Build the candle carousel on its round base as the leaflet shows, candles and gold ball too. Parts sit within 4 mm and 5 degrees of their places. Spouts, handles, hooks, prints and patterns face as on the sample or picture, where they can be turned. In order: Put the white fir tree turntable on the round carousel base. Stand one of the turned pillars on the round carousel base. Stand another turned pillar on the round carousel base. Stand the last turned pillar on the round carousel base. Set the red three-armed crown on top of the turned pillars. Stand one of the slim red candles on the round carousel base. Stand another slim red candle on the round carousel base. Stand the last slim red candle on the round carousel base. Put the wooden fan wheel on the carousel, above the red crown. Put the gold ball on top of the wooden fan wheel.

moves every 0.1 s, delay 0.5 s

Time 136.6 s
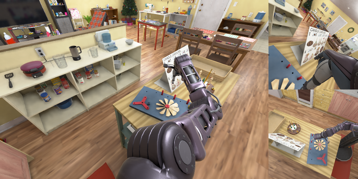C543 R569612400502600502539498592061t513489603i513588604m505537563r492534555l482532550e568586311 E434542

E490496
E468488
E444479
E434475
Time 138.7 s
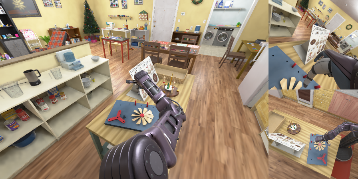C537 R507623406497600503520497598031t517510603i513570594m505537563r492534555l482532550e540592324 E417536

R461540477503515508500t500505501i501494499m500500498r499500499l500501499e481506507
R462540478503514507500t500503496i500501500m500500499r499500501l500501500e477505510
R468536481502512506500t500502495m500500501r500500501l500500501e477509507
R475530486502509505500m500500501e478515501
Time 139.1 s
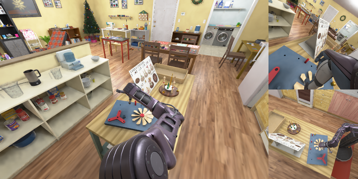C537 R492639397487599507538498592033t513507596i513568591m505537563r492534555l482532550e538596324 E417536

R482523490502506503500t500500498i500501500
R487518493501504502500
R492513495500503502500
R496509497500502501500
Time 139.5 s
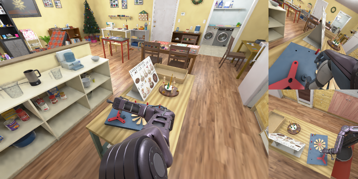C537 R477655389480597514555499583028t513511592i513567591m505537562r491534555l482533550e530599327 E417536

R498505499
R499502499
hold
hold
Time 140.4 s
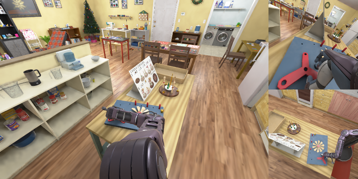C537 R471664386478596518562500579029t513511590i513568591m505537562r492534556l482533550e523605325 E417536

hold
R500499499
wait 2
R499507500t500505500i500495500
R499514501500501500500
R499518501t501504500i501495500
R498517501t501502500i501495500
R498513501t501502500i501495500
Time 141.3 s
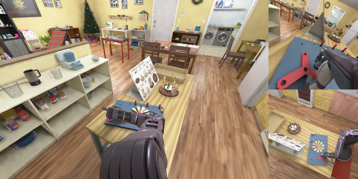C537 R471664387478596518562500579029t513511590i513568591m505537562r492534556l482533550e523605325 E417536

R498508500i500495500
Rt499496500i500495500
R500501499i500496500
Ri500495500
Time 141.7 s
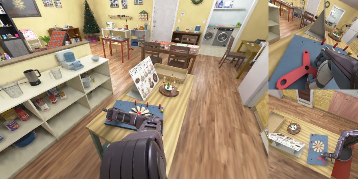C537 R471670387478596518562500578021t513516590i514562591m505537562r492534556l482533550e520608323 E417536

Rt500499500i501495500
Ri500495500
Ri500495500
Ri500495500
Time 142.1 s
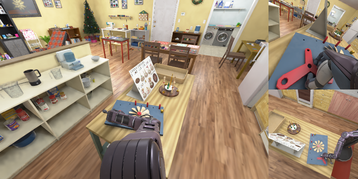C536 R471672388478596518562500578019t513515591i514556591m505536562r492534556l482533550e518609323 E417536

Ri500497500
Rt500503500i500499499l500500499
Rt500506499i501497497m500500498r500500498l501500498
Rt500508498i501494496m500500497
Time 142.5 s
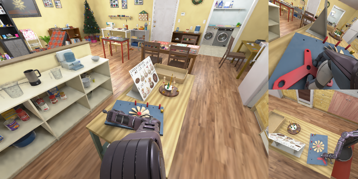C536 R471672388478596518562500578018t513513591i515551592m505536562r492534556l482533550e518609323 E417536

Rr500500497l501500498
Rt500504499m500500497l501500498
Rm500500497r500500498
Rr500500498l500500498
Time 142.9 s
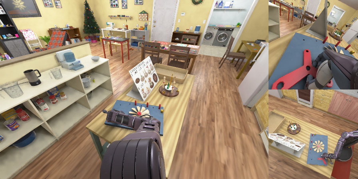C536 R471672388478596518562500578016t513514591i515549592m505536562r492534555l482533550e518609323 E417536

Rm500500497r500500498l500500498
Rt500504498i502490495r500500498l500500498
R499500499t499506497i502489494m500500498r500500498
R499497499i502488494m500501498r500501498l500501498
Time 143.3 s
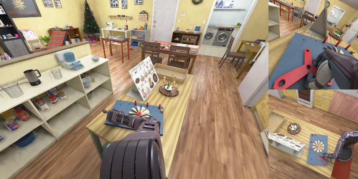C536 R471672388478596518562500578014t514517591i515551592m505536558r492534552l483533547e518609323 E417536

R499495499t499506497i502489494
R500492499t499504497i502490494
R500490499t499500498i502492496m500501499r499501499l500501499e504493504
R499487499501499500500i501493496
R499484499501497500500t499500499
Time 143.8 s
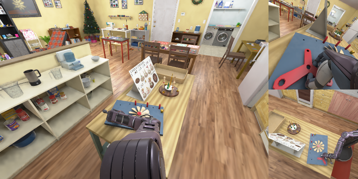C536 R471672388478596518562500578014t514518591i515551592m505537554r492533549l483533545e518609323 E417536

R498480500500494500500m500500501r500501499
R498472501500491500500r500501500
R496464501500488500500
R495457501500484500500
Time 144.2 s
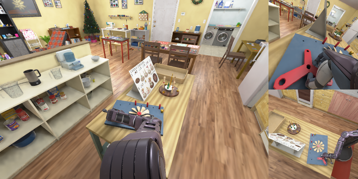C537 R471669388478596518562500578015t514517591i515551592m505538553r492535548l482534543e520607324 E417536

R494451502500481500500e519470511
R494449503500480500500e518469510
R493450503500479500500
R493452503500479500500t500502499
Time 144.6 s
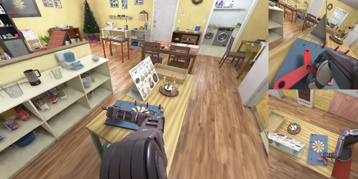C537 R470658388475596516553500585016t513516591i515551592m505538554r492536548l482535543e525601327 E417536

R493452503500479500500t500504499i502493497
R493452502500479500500t500505498i502492496m500500499r500500499
R493451502500479500500t500505498i502491495e501492503
R492448503500479500500t500506497i501489494l500501500
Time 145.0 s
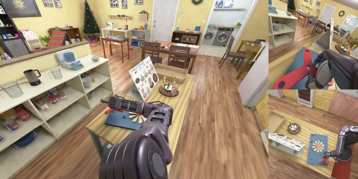C537 R467639389472596508528500596016t513516591i515551592m505538554r492536548l482535543e533590330 E417536

R492448503500480500500t500506497i501488493
R493455503500484499500i502489494r500501500
R494464502500488499500
R496475501500492500500
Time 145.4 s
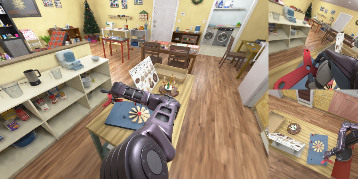C537 R465622390471596501503500600015t513517591i516551592m505538553r492536547l482534543e536584331 E417536

R497484499500495500500
R498492499t499503497i500489494
Rt499500498i499492496
Rt499499499i499493497
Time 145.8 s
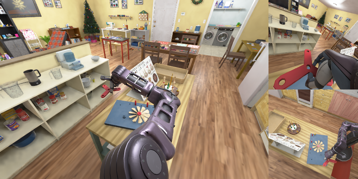C537 R463602392472596493478500597014t514518591i516552593m505538553r492536547l482535543e533580334 E417536

Rt500500499i500493496
hold
Ri501494497m500500501 B497500500
B491500500
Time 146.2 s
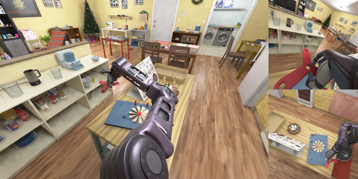C537 R462597392473596491472500596014t513518591i516552593m505538553r492536547l482535543e532578335 E417536

B482501500
B473502500
B464502500
B457502500
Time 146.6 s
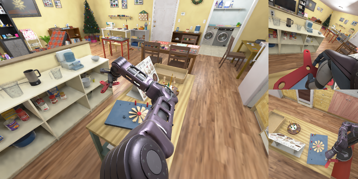C537 R462597392473596492472500596016t513516591i515550592m505538553r492536547l482535543e532578335 E417536

B450502500
B445502500
B441503500
B438503500
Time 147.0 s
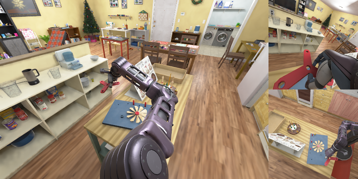C537 R462597392473596492472501596016t513516591i515550592m505538554r492536547l482535543e535578334 E417536

B437503500
B439503500
B441503500
B444503500
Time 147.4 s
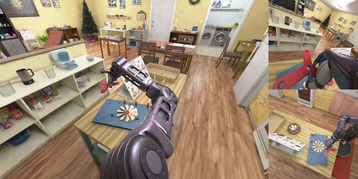C537 R462597392473596492472501596016t513516591i515550592m505538554r492536547l482535543e536578334 E417536

B448503500
B455502500
B463501500
B471501500
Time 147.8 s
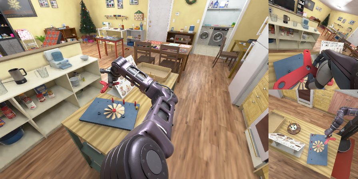C537 R462597392473596492472500596016t513516591i515550592m505538554r492536547l482535543e534578335 E417536

B479501500
B488501500
B496499500
B499495500
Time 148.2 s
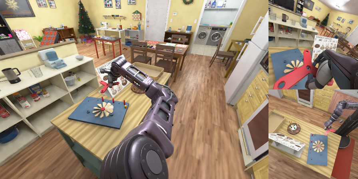C536 R461597392472596492472500596016t513516591i515550592m505538554r492536547l482535543e532578335 E417536

B497489500
B495483500
B493477500
B491471500
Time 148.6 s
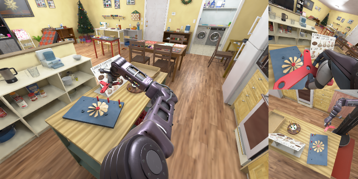C536 R461597392473596492472500596016t513516591i515550592m505538554r492536547l482535543e531578336 E417536

B489467500
B488462500
B487457500
B486453499
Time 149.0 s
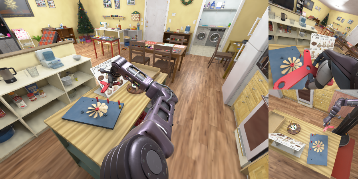C536 R462597392473596492472500596016t513516591i515550592m505538554r492536547l482535543e532578336 E417536

B485451499
B484448500
R500499498 B484446500
B483444500
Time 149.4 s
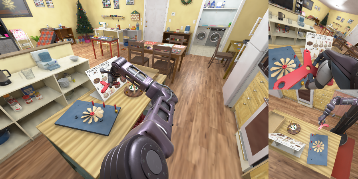C536 R462597392473596492472500596016t513516591i515550592m505538554r492536547l482535543e533578338 E417536

B483444499
B482443500
B483444500
B484445500
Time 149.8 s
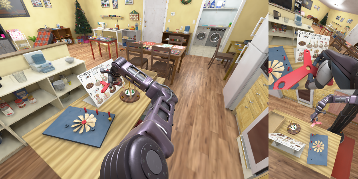C536 R462597392473596492472500596016t513516591i515550592m505538554r492536547l482535543e532578335 E417536

B484447499
B485450499
B485453500
B487457500
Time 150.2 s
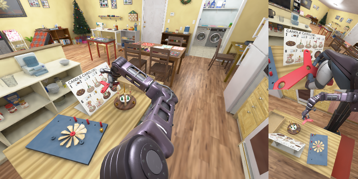C537 R462597392473596492472500596016t513516591i515550592m505538554r492536547l482535543e533578338 E417536

B488462500
B490467500
B491471500
B493477499
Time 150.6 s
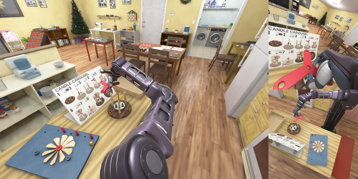C537 R462597392473596492472500596016t513516591i515550592m505538554r492536547l482535543e533578337 E417536

B495482500
B497488500
B498494500
hold
